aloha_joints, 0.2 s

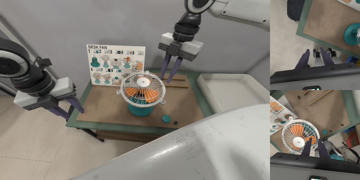R joints 118 65 -102 117 112 -94 116, 373 -267 293, -4 10 -99, -89 -45 -1, 27. L joints 110 42 -106 118 102 -81 -103, 387 156 221, 0 0 -100, 7 -100 0, 49. Torso joints 378. Base. Head -21 51. Camera 141 -27 581, 58 -22 -78, -36 -93 0
[1.928, 0.732, -1.857, 2.056, 1.785, -1.411, -1.800, 0.38, 2.056, 1.132, -1.773, 2.040, 1.951, -1.641, 2.019, 0.21, 0.378, 0.000, 0.000, 0.000, -0.367, 0.895]

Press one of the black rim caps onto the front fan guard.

[1.928, 0.731, -1.857, 2.056, 1.785, -1.412, -1.800, 0.38, 2.009, 1.305, -1.796, 2.148, 1.911, -1.638, 1.862, 0.21, 0.378, 0.000, 0.000, 0.000, -0.367, 0.895]
